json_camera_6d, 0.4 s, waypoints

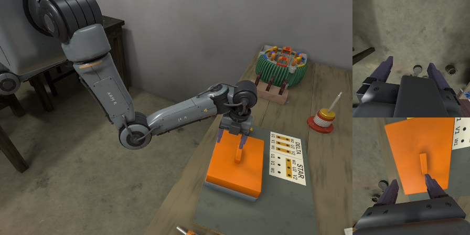R 199 87 777, -4 75 66, 94 26 -23, 70. L -495 -212 1179, -4 75 66, 78 44 -44, 94. Base. Camera 1665, 4 -75 -66
{"right": {"position": [0.199, 0.087, 0.777], "rotation": [0.340, -0.609, 0.716, 0.939, 0.256, -0.228], "gripper": 0.070}, "left": {"position": [-0.495, -0.212, 1.179], "rotation": [0.621, -0.498, 0.605, 0.783, 0.437, -0.444], "gripper": 0.094}, "base": [0.000, 0.000, 0.000]}

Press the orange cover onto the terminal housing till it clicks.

{"done": true}
